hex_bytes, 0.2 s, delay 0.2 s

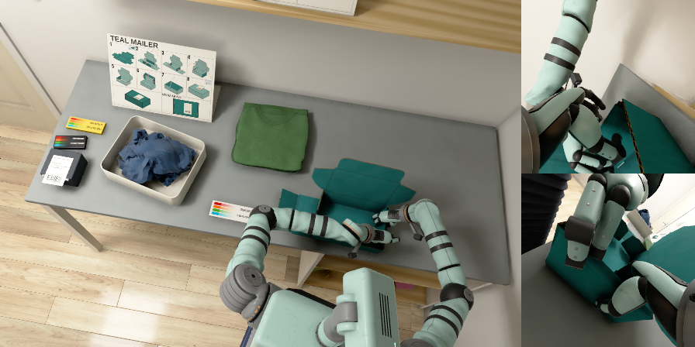R 520 1462 499, 1 100 0, -97 1 25, 13, tips 14 26 103, 18 51 105, 3 52 105. L 512 1427 436, 37 89 26, -93 34 13, 32, tips 13 -9 91, 13 -70 92, 5 -37 62. Base. Camera 1496, 5 90 43, 100 -5 0

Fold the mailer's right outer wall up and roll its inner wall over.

802801856800800800FF48018117FB80080080080080080081E81D8598008008009BA800800800800800800800800800800800800
